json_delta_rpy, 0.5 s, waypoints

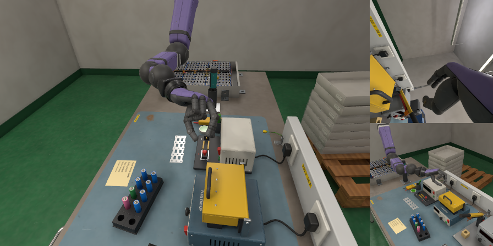R 708 113 309, 81 17 -56, 17 85 50, 29, tips 15 26 122, 23 69 123, 6 69 122, -9 31 78, -18 32 71. Base. Camera 1115 149 643, -79 -15 -59, -15 99 -5

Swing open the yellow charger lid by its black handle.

{"arm": {"position": {"x": 7.3, "y": 7.0, "z": -107.8}, "grip": 0.30, "thumb": {"thumb_x": 0.1, "thumb_y": -0.1, "thumb_z": 0.0}, "index": {"index_x": 0.1, "index_y": -0.6, "index_z": 0.1}, "middle": {"middle_x": 0.0, "middle_y": 0.2, "middle_z": 0.1}, "ring": {"ring_x": 0.0, "ring_y": -0.1, "ring_z": -0.5}, "little": {"little_x": 0.1, "little_y": -0.1, "little_z": 0.3}}, "base": {"forward": 0.0, "left": 0.2, "turn_left": 0.0}}
